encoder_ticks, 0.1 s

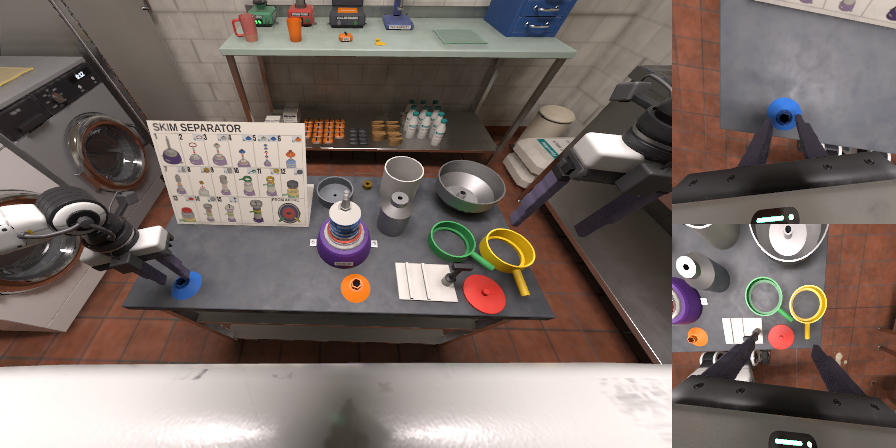R joints 113 79 -105 112 -84 95 -136, 386 -400 249, 0 0 -100, -21 -98 0, 104. L joints 71 80 -95 112 -103 70 -130, 362 402 62, 1 0 -100, 27 -96 0, 42. Torso joints 349. Base. Camera 143 0 588, 58 0 -81, 0 -100 0
3334,2951,848,3321,1097,3130,501,104,2856,2959,971,3323,879,2841,573,42,349,0,0,2048

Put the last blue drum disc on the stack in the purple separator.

3334,2951,848,3321,1097,3130,501,104,2840,2950,964,3311,868,2821,576,42,349,0,0,2048
